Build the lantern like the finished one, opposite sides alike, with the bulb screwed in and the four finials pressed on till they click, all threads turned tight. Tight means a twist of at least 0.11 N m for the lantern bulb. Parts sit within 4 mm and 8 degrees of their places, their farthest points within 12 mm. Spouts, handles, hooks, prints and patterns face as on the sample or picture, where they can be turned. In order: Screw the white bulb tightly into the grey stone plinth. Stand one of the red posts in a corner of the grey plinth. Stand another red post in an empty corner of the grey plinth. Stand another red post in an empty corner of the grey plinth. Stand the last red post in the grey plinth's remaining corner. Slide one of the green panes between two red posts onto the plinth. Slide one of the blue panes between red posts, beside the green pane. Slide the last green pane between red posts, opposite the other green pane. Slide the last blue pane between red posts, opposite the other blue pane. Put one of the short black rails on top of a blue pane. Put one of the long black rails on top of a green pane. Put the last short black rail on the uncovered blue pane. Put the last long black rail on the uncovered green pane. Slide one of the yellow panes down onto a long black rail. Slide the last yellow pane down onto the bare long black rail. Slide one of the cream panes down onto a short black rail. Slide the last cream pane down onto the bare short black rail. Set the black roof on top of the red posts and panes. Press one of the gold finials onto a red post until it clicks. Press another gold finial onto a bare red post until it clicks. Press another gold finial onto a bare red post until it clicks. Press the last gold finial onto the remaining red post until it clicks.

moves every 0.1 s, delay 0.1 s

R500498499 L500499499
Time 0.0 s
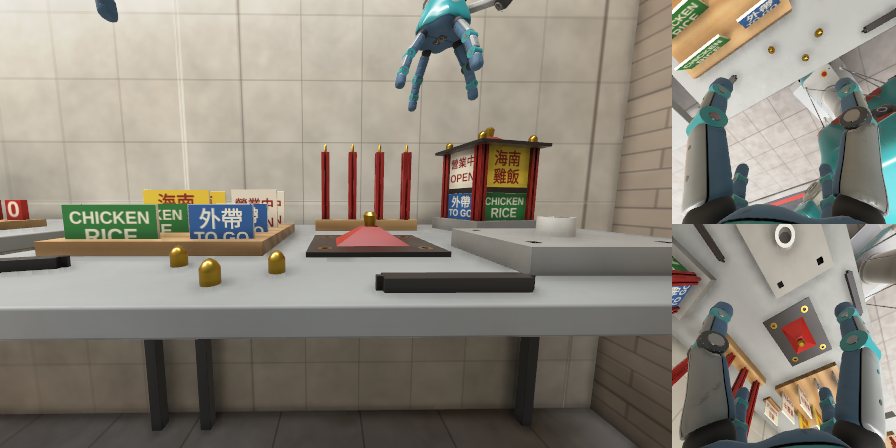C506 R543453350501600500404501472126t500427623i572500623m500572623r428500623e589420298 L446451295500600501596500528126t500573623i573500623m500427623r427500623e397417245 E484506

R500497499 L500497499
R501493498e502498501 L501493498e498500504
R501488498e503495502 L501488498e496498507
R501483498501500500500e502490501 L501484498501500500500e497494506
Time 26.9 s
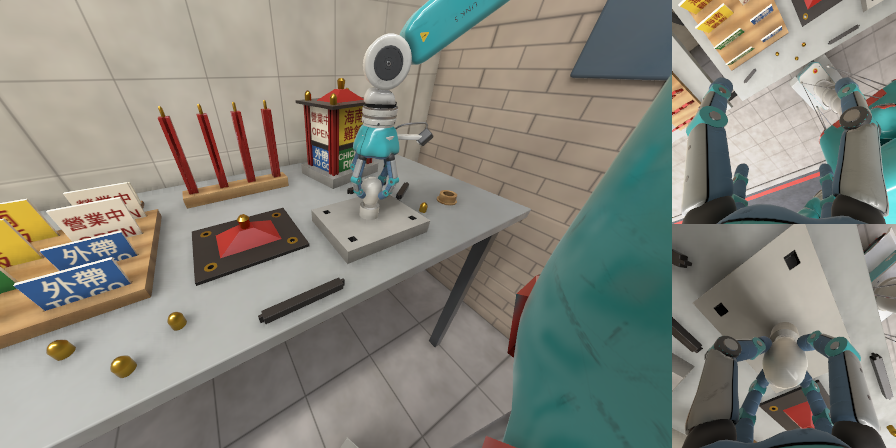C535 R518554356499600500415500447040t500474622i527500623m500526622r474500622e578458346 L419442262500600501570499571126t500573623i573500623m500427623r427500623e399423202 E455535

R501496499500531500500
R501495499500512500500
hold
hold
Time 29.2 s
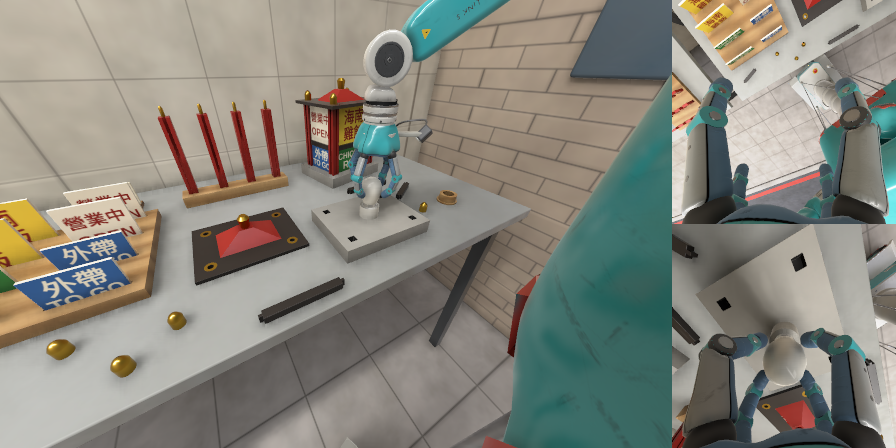C535 R519553356499600500449500414051t500468622i532500623m500532623r468500622e578459345 L419442262500600501570499571126t500573623i573500623m500427623r427500623e399423202 E455535

R500498500501448500500
R500499499501448500500
R501499499500448500500
R501499500500447499500e497499501
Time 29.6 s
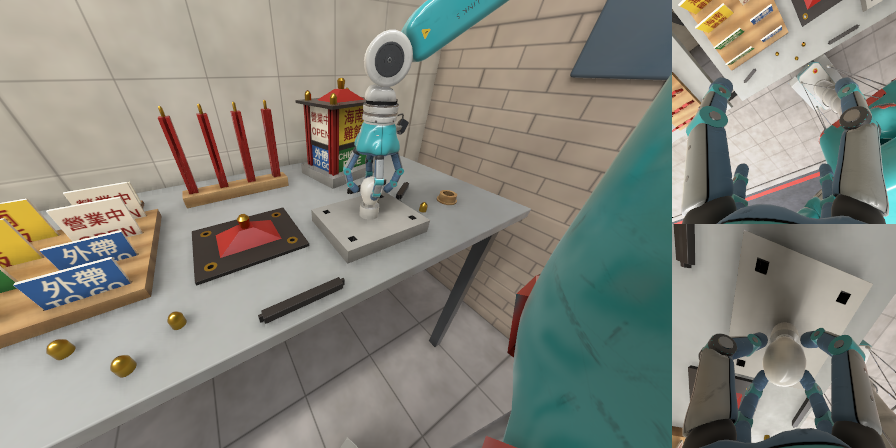C535 R519553356499600500524500403051t500468622i532500623m500532623r467500622e578459345 L419442262500600501570499571126t500573623i573500623m500427623r427500623e399423202 E455535

R501498500501447500500
R500498499500448500500
R500499499500448500500
R500499500500448500500
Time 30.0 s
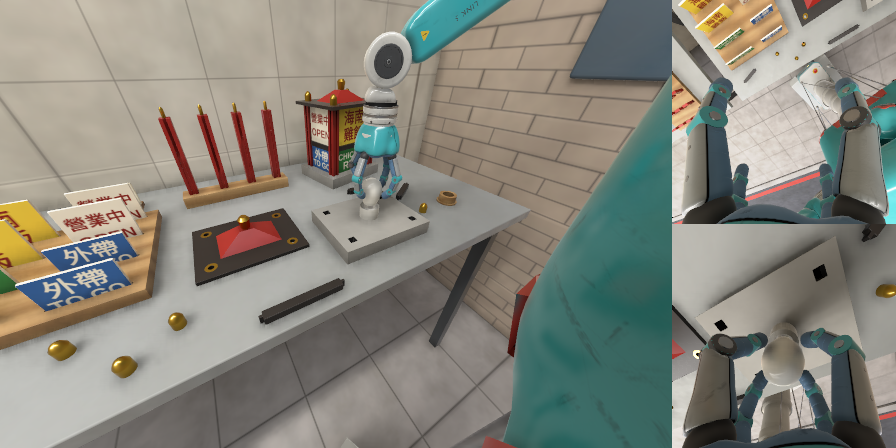C535 R519553356500600499585499448051t500468622i532500623m500532623r467500622e578459346 L419443262500600501570499571126t500573623i573500623m500427623r427500623e398423202 E455535

R500499500501447500500e499498500
R500499499501447500500
R500498499500448500500
R501498499500448500500
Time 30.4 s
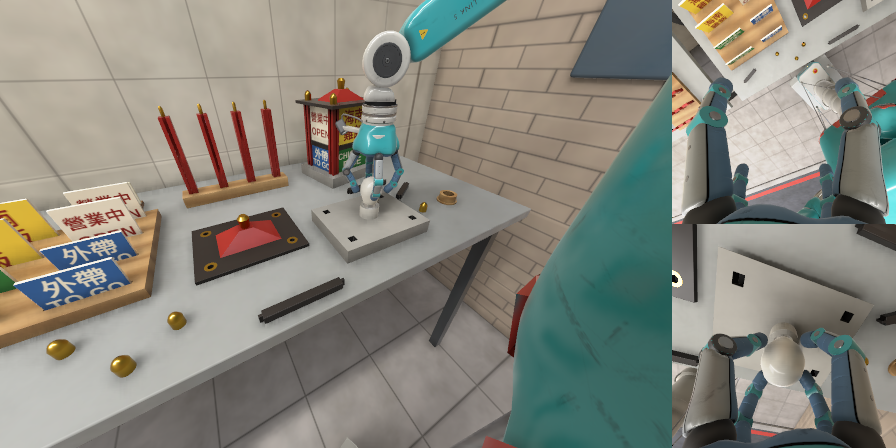C535 R519553356500600500597500523051t500468622i532500623m500532623r467500622e578459346 L419442262500600501570499571126t500573623i573500623m500427623r427500623e399423202 E455535

R501499500500448500500e500498500
R501499500500448500500
R500498500500448500500
R501499499500447500500
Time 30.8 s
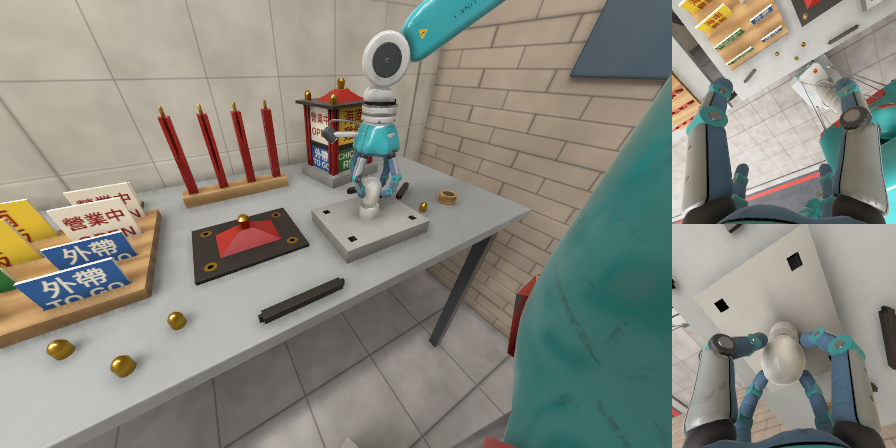C535 R519553356501600499554500584051t500468622i532500623m500532623r467500622e578459346 L419442262500600501570499571126t500573623i573500623m500427623r427500623e399423202 E455535

R500499499501447500500e499497500
R500499499501448500500
R500498499500448500500
R501498500500448499500
